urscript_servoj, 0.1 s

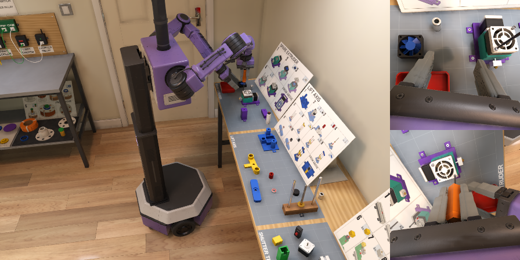R joints 120 -4 50 76 113 75 146, 511 44 157, 0 0 -100, -95 32 0, 20. L joints 95 53 57 126 13 54 66, 497 125 70, 62 -27 -73, -40 -92 0, 70. Torso joints 755. Base. Camera -204 -1418 1119, 20 74 -64, 95 -30 -5
servoj([2.0927, -0.0630, 0.8712, 1.3336, 1.9740, 1.3032, 2.5404]) # right
rq_move(200) # right
servoj([1.6643, 0.9317, 0.9911, 2.2013, 0.2218, 0.9421, 1.1464]) # left
rq_move(66) # left
set_torso([0.755])
set_base([0.000, 0.000, 0.0000])

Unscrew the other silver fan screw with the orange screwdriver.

servoj([2.0920, -0.0626, 0.8700, 1.3358, 1.9737, 1.3003, 2.5446]) # right
rq_move(255) # right
set_base([0.000, 0.000, 0.0001])
